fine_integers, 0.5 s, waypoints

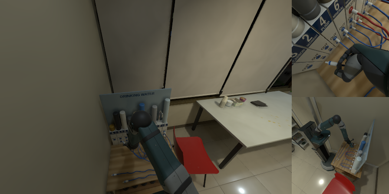R 567 246 923, 33 75 -57, 34 -66 -67, 0, tips 18 35 106, 19 50 109, 6 45 64. Camera 27 156 1775, 83 -16 -54, -19 -98 0
56712,24564,92294,-22305,-2209,-5746,0,1789,3476,10634,1940,5036,10851,621,4463,6402

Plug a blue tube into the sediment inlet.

59267,24390,84083,-22083,1867,-5537,0,1882,4879,9834,2218,3631,9751,621,4478,6406
